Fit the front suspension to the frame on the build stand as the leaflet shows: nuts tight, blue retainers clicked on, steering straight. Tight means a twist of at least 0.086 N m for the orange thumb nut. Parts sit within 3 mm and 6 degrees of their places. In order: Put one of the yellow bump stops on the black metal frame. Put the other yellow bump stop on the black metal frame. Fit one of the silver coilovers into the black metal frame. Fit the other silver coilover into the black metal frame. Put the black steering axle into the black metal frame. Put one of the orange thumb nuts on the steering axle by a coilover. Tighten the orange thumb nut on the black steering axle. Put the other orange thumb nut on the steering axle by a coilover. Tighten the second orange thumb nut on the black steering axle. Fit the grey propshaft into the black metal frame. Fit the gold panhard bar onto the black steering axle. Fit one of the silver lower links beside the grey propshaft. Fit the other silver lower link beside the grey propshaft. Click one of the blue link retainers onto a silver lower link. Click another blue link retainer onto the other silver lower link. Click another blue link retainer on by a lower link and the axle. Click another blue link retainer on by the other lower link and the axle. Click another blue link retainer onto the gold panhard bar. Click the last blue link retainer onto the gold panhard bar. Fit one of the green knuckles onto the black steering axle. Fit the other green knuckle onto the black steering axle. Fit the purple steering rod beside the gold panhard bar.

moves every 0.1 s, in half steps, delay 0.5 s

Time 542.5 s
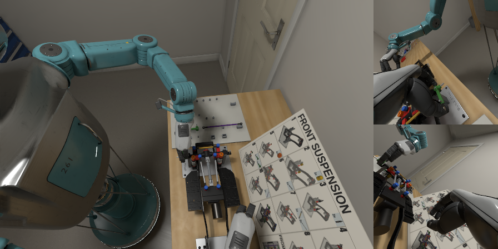C556 R535647272536582544531445578012t515533624i521560625m504560625e445639227 L491658327498600500493500600035t515488624i515419625m506457573e456611412

L507480528500464500500
L507488530500462500500e481482529
L507494530500460500500
L506498532500460500500
L507502534500462500500
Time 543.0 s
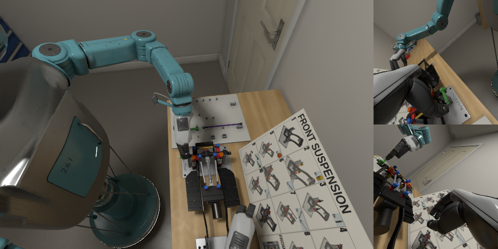C556 R535647271536582544531445578012t515533624i521560625m504560625e445639227 L491650329499600500483500598035t515488624i515419625m506457574e456608414

L509504533500462500500
L509506533500462500500
L507506534502462499500
L508508536502462499500
L507510534500462500500
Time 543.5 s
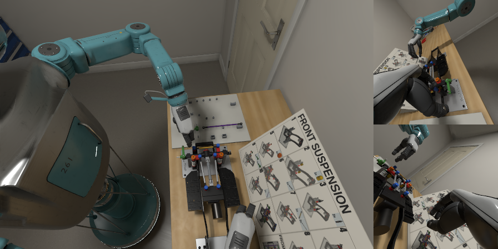C556 R535647272536582544531445578012t515533624i521560625m504560625e445639227 L493648337499600499449500586035t515488624i515419625m506457574e450604422

L509512533499462498500
L509514533502462499500
L507514534502462499500
L507516534500460500500
L508518532500460500500
